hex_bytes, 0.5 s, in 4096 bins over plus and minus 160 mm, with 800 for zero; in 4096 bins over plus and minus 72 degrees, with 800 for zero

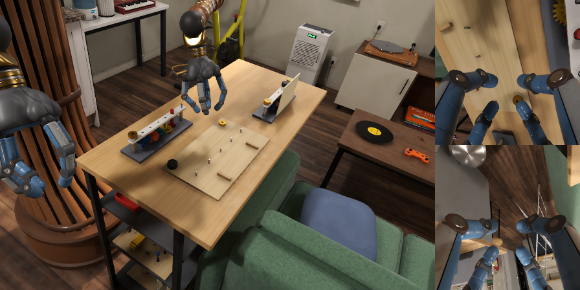R -271 455 397, 38 82 -43, 85 -49 -19, 49, tips 0 -35 179, 34 0 179, 0 34 179, -34 0 179. L 29 587 915, 26 93 -27, -96 28 3, 49, tips 0 35 179, 34 0 179, 0 -34 179, -34 0 179. Camera 703, 7 64 77, 99 -11 0

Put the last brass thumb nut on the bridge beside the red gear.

803805801800800800BFD8008008008008008008008008008008008005225C5A3E6A06B47BEBF0800800800800800800800800800800800800
